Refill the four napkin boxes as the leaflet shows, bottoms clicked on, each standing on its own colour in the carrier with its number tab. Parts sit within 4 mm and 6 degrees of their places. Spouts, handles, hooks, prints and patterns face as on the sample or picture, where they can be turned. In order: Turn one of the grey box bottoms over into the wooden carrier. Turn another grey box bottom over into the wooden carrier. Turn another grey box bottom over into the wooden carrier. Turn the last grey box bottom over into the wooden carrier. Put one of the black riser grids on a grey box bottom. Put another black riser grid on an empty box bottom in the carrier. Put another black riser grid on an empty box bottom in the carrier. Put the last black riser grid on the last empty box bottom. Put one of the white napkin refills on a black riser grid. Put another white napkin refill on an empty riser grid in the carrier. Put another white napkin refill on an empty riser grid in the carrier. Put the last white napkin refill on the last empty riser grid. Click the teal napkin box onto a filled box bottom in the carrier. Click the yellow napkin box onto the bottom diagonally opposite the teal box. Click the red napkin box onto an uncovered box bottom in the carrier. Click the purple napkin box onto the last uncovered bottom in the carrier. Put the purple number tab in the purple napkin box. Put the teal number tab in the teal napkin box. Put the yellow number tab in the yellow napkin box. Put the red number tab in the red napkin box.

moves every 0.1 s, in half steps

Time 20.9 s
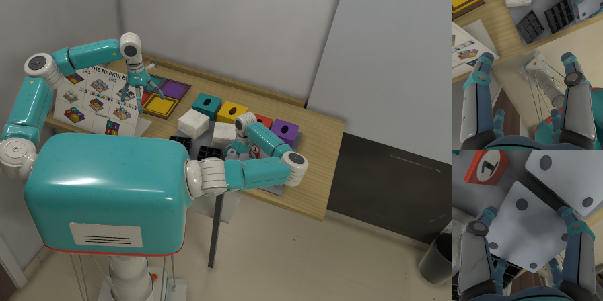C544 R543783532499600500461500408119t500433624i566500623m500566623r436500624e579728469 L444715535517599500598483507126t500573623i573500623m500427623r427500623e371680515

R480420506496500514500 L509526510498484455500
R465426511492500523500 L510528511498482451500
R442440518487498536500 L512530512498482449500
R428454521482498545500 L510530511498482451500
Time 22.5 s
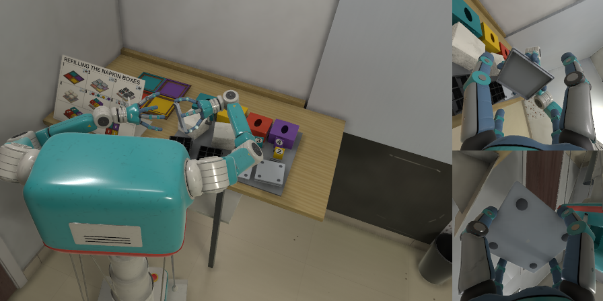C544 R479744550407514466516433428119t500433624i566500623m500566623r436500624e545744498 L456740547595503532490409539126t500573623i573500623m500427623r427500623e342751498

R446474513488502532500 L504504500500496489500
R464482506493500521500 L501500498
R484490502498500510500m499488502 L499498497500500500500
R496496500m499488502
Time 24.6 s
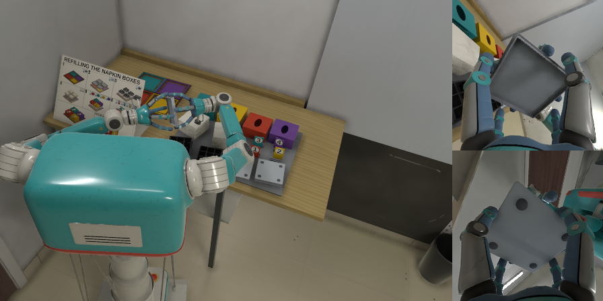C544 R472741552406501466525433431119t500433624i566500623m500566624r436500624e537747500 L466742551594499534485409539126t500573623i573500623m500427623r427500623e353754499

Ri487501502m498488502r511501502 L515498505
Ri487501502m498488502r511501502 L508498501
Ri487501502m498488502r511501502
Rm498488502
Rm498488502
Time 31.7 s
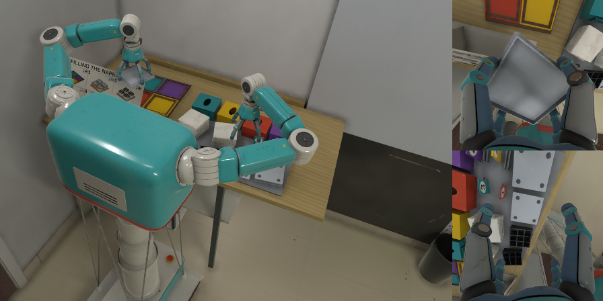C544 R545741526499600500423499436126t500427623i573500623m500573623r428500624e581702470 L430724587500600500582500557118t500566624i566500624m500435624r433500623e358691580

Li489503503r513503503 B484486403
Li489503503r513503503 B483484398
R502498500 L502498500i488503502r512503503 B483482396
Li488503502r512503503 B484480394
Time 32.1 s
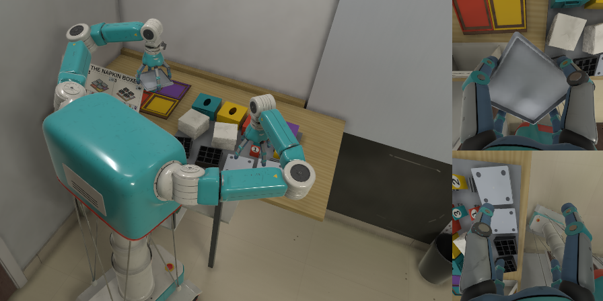C544 R550741496500600500411500455126t500427623i573500623m500573623r428500624e573702434 L451724581500600500593500538118t500566624i566500624m500435624r433500624e379691590

Li488503502r513503503 B485477396
Li489503502r513503502 B486475398
Li489503502r513503502 B488473401
R500498500 Li489503502r513503502 B490471406
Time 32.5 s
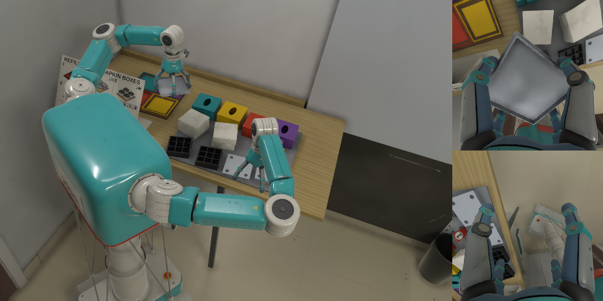C544 R549741468500600500403500475126t500427623i573500623m500573623r428500624e557702401 L470724572500600500599500517118t500566624i566500624m500435624r434500624e403691596

Li489503502r512503502 B492470412
Li489503502r512503503 B493468421
Li489503502r512503503 B494466433
Li489503502r513503503 B495464446
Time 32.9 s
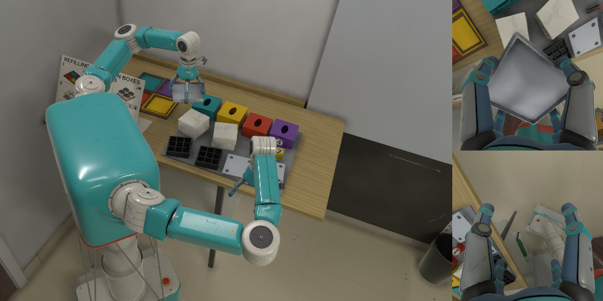C544 R545741448500600500400500491126t500427623i573500623m500573623r428500624e542702380 L485724563500600500600500501118t500566624i566500624m500435624r433500624e423691598

R500498503 L498498501t500494502i489503502r513503502 B497463458
Li489503502r513503502 B499461472
Li489503502r512503502 B501460486
R501498501 L499498501i489503502r512503502 B503459488
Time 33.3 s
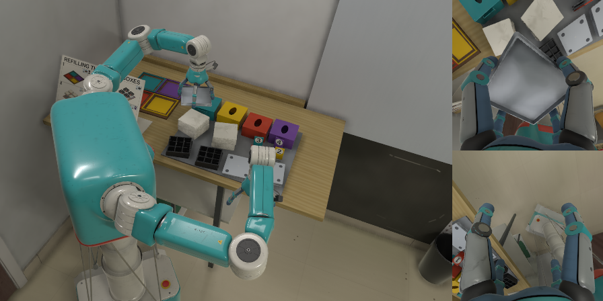C544 R544741439499600500400499500126t500427623i573500623m500573623r428500624e533702370 L494724559500600500600500492118t500566624i566500624m500435624r434500623e436691598

Li489503502r512503502 B504458479
Li489503502r512503502 B506457475
Li489503502r513503503 B508455468
Li489503502r513503503 B509454458
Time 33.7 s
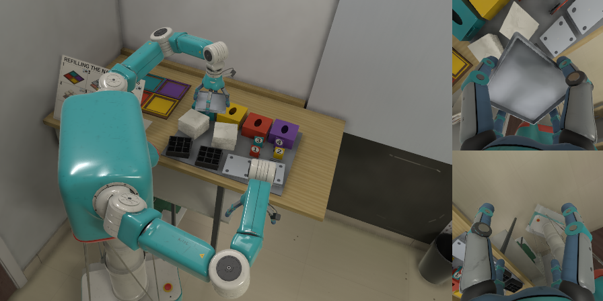C544 R543741423500600500401500515126t500427623i573500623m500573623r428500624e523702358 L512724549500600500597500476118t500566624i566500624m500435624r434500623e458691598

Li489503502r513503503 B509453454
R500498497 L501496498i489503502r513503502 B509450454
Li489503502r513503502 B509448456
L500498500i489503502r512503502 B508446462
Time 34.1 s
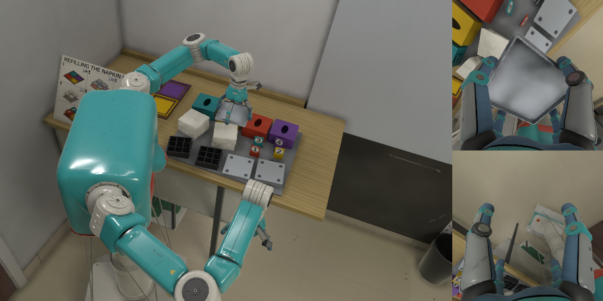C544 R538741403500600500406500535126t500427623i573500623m500573623r428500624e505702344 L533724534500600500590500457118t500566624i566500624m500435624r434500623e491691592

Li488503502r512503502 B507444472
Li488503502r512503503 B505442485
R499498502 Lt500494501i489503502r513503503 B502440499
Li489503502r513503503
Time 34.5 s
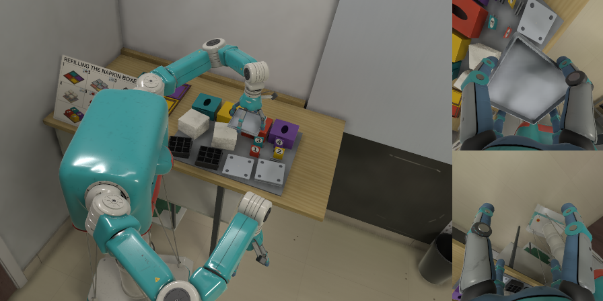C544 R537741395499600501410499543126t500427623i573500623m500573623r428500624e495702338 L543724525500600500586500449118t500566624i566500624m500435624r434500624e509691586

R495496502 L492494503501498498500i489503502r513503502
Li489503502r513503502
L497498501i489503502r513503502
R500498496 Li488503502r512503502
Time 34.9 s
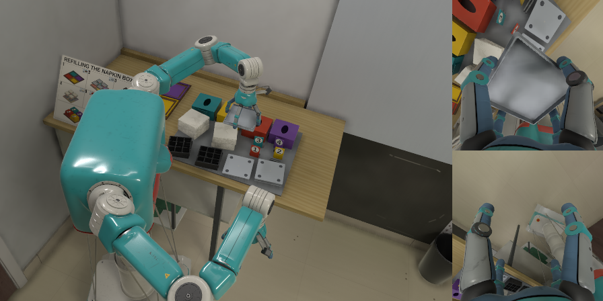C544 R539741399500600500408499539126t500427623i573500623m500573623r428500624e501702340 L540724529500600500589500454118t500565624i566500623m500435624r434500623e502691589

L500496496i488503502r512503503
Li488503502r513503503
L497498503i489503502r513503503
Li489503502r513503502
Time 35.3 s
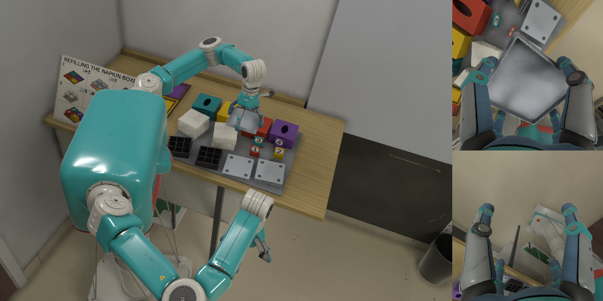C544 R538741398500600500409499541126t500427623i573500623m500573623r428500624e498702339 L541724528500600500588500452118t500565624i566500623m500435624r434500624e506691587

Li489503502r513503502
L496498505i488503502r513503502 B500500496
R494496498 L496502515i488503503r513503503e486492512
R498498495500502500500 L498510534500502500500i488503503r513503503e473488523
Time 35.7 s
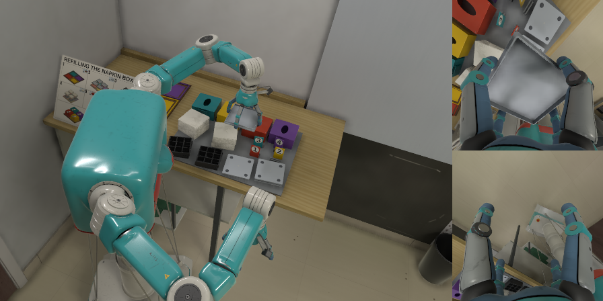C544 R539741398500600500408500540126t500427623i573500623m500573623r428500624e501702340 L541725531500600500588500453118t500565624i566500624m500435624r434500623e503690590

R495500491 L496520555i488503503r513503503e458496536
R492496499 L479522580i488503502r513503503e437498552
R497494507 L473526601i488503502r513503502e418502561
R504498506 L476530605i488503502r513503502
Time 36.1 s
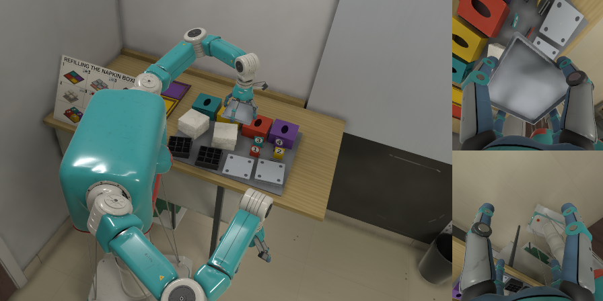C544 R538740397500600500409500541126t500427623i573500623m500573623r428500624e499702339 L537731549501600500588499452118t500565624i566500624m500435624r434500624e491690600

R504500502500498500500 L474530600i488503502r513503502
L465526596500498500500i488503502r513503503
R497496503 L454524596i488503502r513503503
L450524594i488503502r513503503
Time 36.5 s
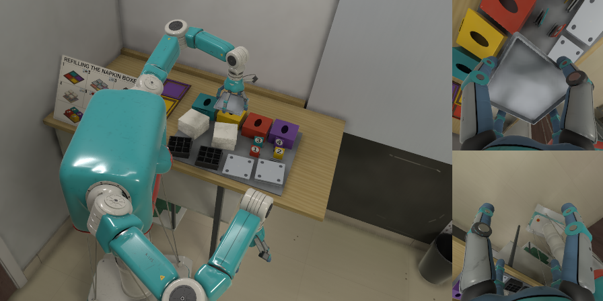C544 R538741398500600500409500541126t500427623i573500623m500573623r428500624e499702339 L529738571501600500588499452118t500565624i566500624m500435624r434500624e470687608

L452526590i488503502r513503502
R501498498 L451526588i488503502r513503502
L445524586499500502500i488503502r513503502
L440524583i488503502r513503503
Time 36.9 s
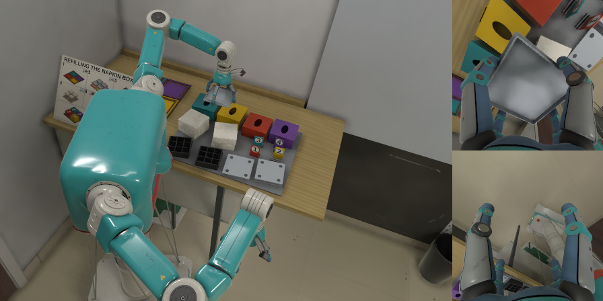C544 R538741398500600500409500541126t500427623i573500623m500573623r428500624e499702339 L518744590500600500588500452118t500565624i566500623m500435624r434500623e451679609

L432526576i488503502r513503503
L426528569i488503502r513503503
L421528565i488503503r513503503
L423528566i488503502r513503502
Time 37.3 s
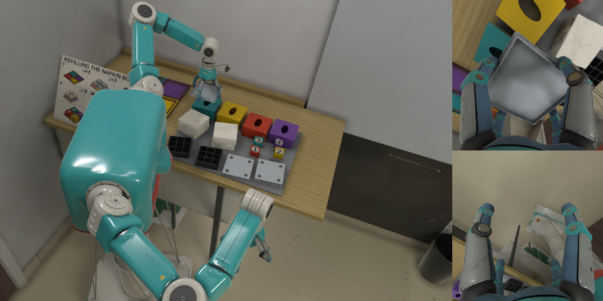C544 R538741398500600500409500541126t500427623i573500623m500573623r428500624e499702339 L501751606500600500588500452118t500565624i566500624m500435624r434500624e436670604

L426528569i488503502m499509502r513503502
L430530575i488503502r513503502e467492486
L435530579i488503503r513503503
L440530581i488503503r513503503
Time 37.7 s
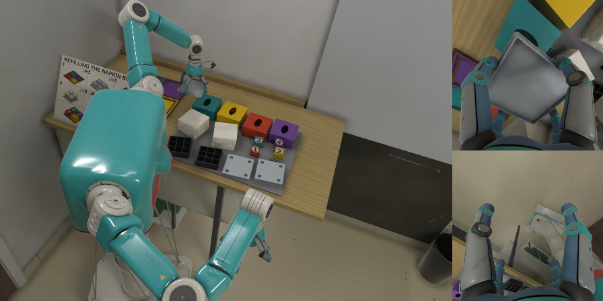C544 R538741398500600500409500541126t500427623i573500623m500573623r428500624e499702339 L487758623500600500588500452118t500565624i566500624m500435624r434500623e429668601

L444530583i488503503r513503503
L444530583i488503502r513503503
L445530586i488504502r513504503
L447528586i488504502r513504502
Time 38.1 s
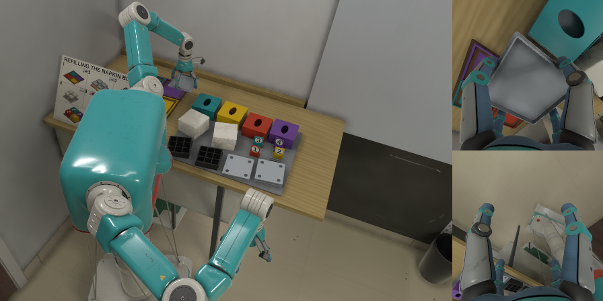C544 R538741398500600500409500541126t500427623i573500623m500573623r428500624e499702339 L474765642500600500588500452118t500565624i566500624m500435624r434500624e429670602

L447528586i488504502r513504502
L450528585i488504502r513504502
L450528583i488504502r513504502
L457524573i488504502r513504503
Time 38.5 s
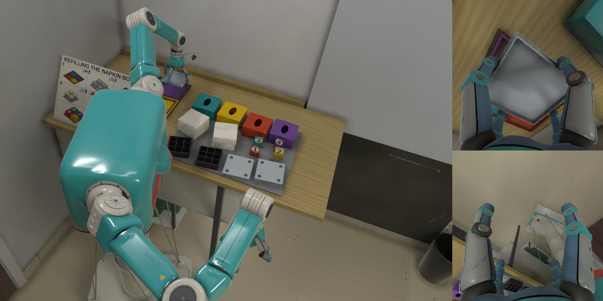C544 R538741398500600500409500541126t500427623i573500623m500573623r428500624e499702339 L463772660500600500588500453118t500565624i566500624m500435624r434500623e434677607

L469516554i488504502r513504503
L480510533i488504502r513504503
L489502515i488504502r513504502
Li488504502r513504502
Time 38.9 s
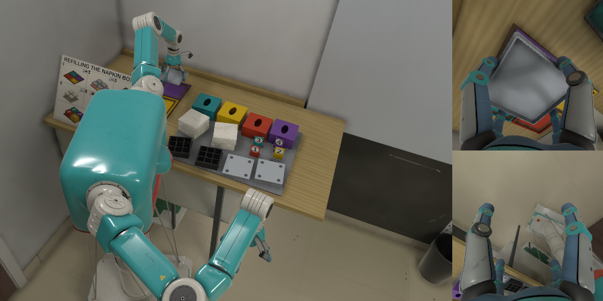C544 R538741398500600500409500541126t500427623i573500623m500573623r428500624e499702339 L460774667500600500588500452118t500565624i566500624m500435624r434500624e439681609

Li488504502r513504502
Li488504503r513504503
Li488504503r513504503
Li488504503m499508502r513504503
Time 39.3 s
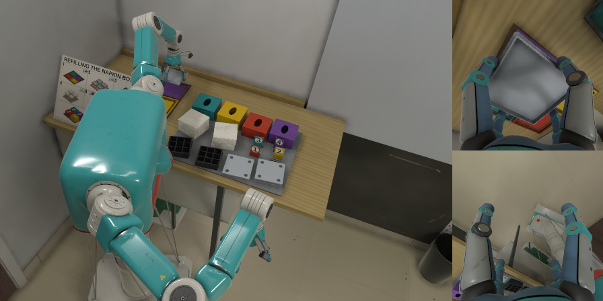C544 R538741398500600500409500541126t500427623i573500623m500573623r428500624e499702339 L460774667500600500588500452118t500565624i566500624m500435624r434500624e439681609

L497506501i488504502r513504503
L496518505498498499500i488504502r513504503
L495536507498496499500i488504502r513504502
L495552507i488504502m499509502r514504502
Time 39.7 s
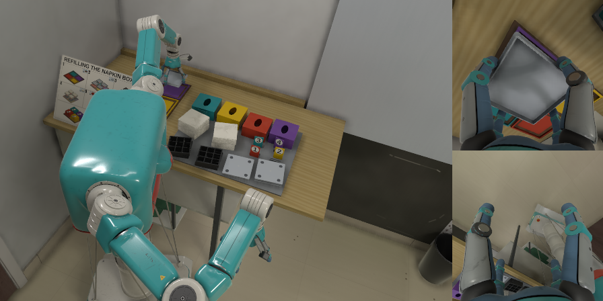C544 R538741398500600500409500541126t500427623i573500623m500573623r428500624e499702339 L459780668500600499589499454118t500565624i566500624m500434624r434500624e443684610

L497560503i488504502m499509502r513504502
L497558501i488504502r513504502
L496546500i488504502r513504503e525534508
L496528498500498500500i488504502r513504503
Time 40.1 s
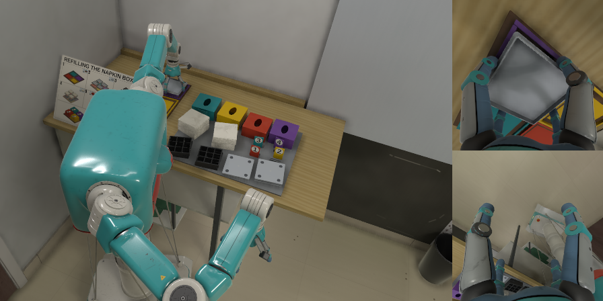C544 R538741398500600500409500541126t500427623i573500623m500573623r428500624e499702339 L458792668500600499589500454118t500565624i566500624m500435624r434500623e451692613

L496512498i488504502r513504503
Li488504503m499509502r513504503
Li488504502m499509502r513504502
Li488504502m499509502r513504502
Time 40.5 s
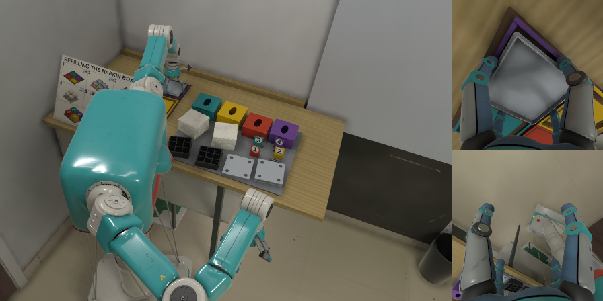C544 R538741398500600500409500541126t500427623i573500623m500573623r428500624e499702339 L459793668500600499589499455118t500565624i566500624m500435624r434500624e452693613

Lt500495501i489503502m499508502r512503502
R508504497500504500500 Lt500498501i495501502m500504501r505501502
R520516493500508500500 Lt500501500i501500500m500499500r499500500
R540534488500514500500 L500488500t500502500i502500500m500498500r498500500
